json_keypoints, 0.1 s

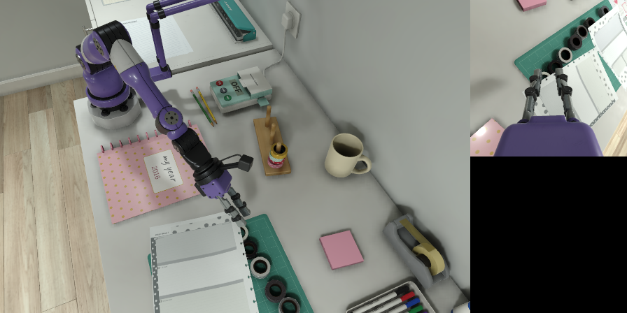R 509 205 84, 62 35 -70, 72 -60 35, 23. Camera 815 63 768, -55 22 -81, 38 93 0
{"arm": {"points": [433.7, 163.4, 167.7, 492.9, 217.7, 76.0, 524.2, 191.8, 91.1]}}

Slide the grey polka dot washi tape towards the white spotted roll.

{"arm": {"points": [456.2, 157.4, 140.1, 525.8, 219.0, 61.2, 551.8, 185.5, 69.9]}}
